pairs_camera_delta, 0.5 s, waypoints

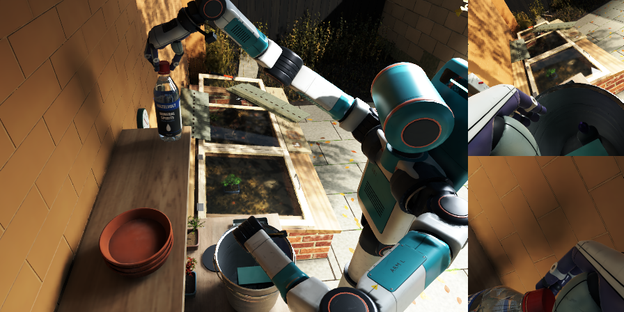R -202 -251 868, -25 57 78, -93 8 -36, 27, tips 16 20 122, 22 61 123, 4 62 123, -12 56 120, -28 58 108. L 74 292 1004, 18 79 58, 17 56 -81, 89, tips 15 5 122, 21 -99 120, 4 -100 123, -12 -100 120, -27 -96 101. Camera 1205, 0 -79 -62

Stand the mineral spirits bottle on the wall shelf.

R: position x=-17 y=+14 z=+10 rotation rx=+0.2 ry=-0.4 rz=+0.6 grip=-15 thumb thumb_x=+2 thumb_y=+28 thumb_z=-9 index index_x=-2 index_y=-14 index_z=-4 middle middle_x=+0 middle_y=-9 middle_z=-4 little little_x=+0 little_y=+0 little_z=+0 | L: position x=+2 y=+40 z=+33 rotation rx=+0.6 ry=+3.5 rz=+2.5 grip=-1 thumb thumb_x=+0 thumb_y=+0 thumb_z=+0 index index_x=+0 index_y=+0 index_z=+0 middle middle_x=+0 middle_y=+1 middle_z=+0 ring ring_x=+0 ring_y=+0 ring_z=+0 little little_x=+0 little_y=+0 little_z=+0
